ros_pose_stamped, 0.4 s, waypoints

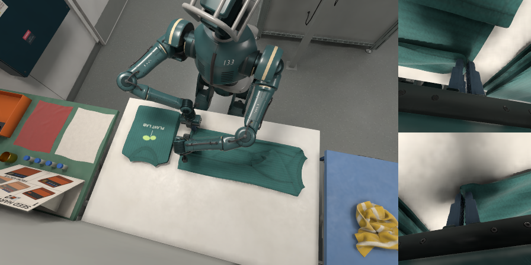R 310 -49 817, 15 18 -97, -21 97 14, 5. L 389 -36 843, -46 -9 -88, 20 -98 0, 8. Base. Camera 657 221 1886, -30 -20 -93, -43 90 -6
right_pose: {position: {x: 0.3096, y: -0.0490, z: 0.8167}, orientation: {x: -0.098, y: 0.988, z: 0.081, w: 0.083}}
right_gripper: {position: 0.0052}
left_pose: {position: {x: 0.3886, y: -0.0359, z: 0.8429}, orientation: {x: 0.966, y: 0.097, z: -0.240, w: 0.024}}
left_gripper: {position: 0.0082}
base: {forward: 0.0000, left: 0.0000, turn_left: 0.000}

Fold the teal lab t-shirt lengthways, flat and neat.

right_pose: {position: {x: 0.3089, y: -0.0495, z: 0.8150}, orientation: {x: -0.098, y: 0.988, z: 0.081, w: 0.084}}
right_gripper: {position: 0.0002}
left_pose: {position: {x: 0.3983, y: -0.0432, z: 0.8588}, orientation: {x: 0.966, y: 0.097, z: -0.238, w: 0.026}}
left_gripper: {position: 0.0402}
base: {forward: 0.0000, left: -0.0002, turn_left: 0.000}
